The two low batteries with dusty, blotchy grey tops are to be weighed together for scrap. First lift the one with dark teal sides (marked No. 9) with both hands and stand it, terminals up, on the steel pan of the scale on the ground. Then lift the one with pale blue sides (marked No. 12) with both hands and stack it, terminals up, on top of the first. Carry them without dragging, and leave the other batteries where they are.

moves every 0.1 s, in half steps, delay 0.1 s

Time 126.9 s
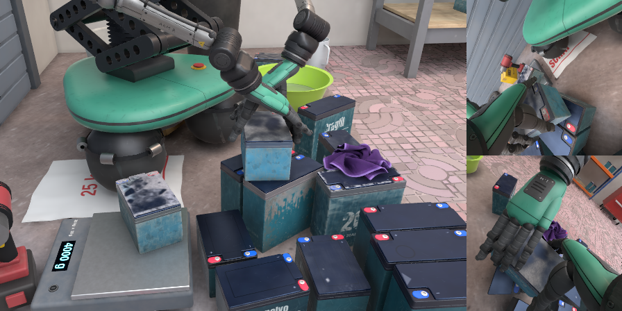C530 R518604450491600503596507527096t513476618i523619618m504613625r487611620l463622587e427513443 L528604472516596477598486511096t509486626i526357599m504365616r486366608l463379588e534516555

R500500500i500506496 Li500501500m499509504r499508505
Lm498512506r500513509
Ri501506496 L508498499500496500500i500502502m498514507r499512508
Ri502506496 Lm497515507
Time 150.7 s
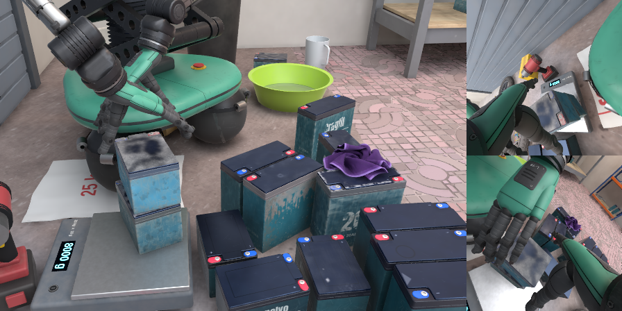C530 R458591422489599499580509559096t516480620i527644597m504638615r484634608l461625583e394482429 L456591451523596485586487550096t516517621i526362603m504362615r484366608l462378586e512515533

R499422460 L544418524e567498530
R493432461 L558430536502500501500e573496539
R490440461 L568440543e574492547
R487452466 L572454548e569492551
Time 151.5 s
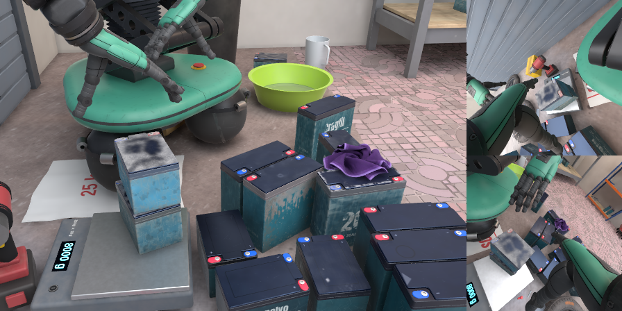C530 R455569409489599499580509559096t516480620i527642599m504638615r484634608l461625583e393460421 L478568466522596485586488550096t516517621i526362603m504362615r484366608l462378586e538513550

hold
hold
hold
hold
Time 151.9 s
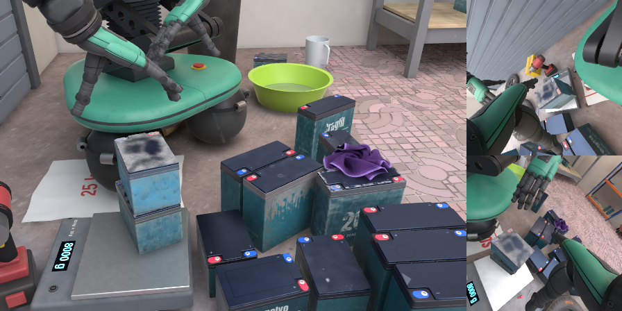C530 R455568408489599500580509559096t516480620i527642599m504638615r484634608l461625583e393459421 L480568467523596485586488550096t516517621i526362603m504362615r484366608l462378586e540512552

hold
hold
L500500500
hold
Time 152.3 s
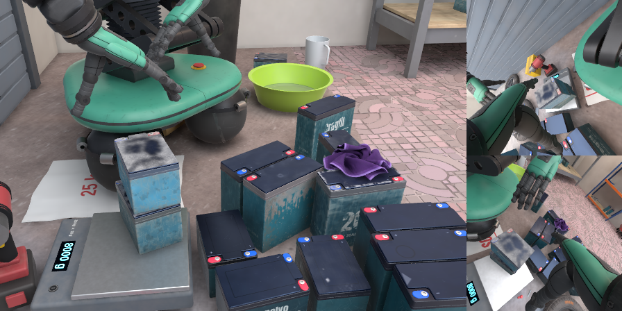C530 R455568408489599499580509559096t516480620i527642599m504638615r484634608l461625583e393459421 L480568467523596485586487550096t516517621i526362603m504362615r484366608l462378586e540512551

hold
hold
hold
hold
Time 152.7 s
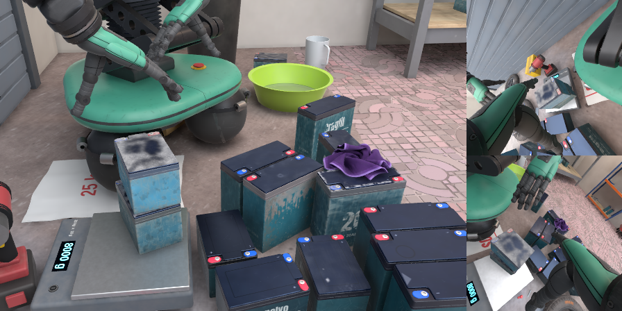C530 R455568408489599499580509559096t516480620i527642599m504638615r484634608l461625583e393459421 L480568467523596485586487550096t516517621i526362603m504362615r484366608l462378586e540512551

done
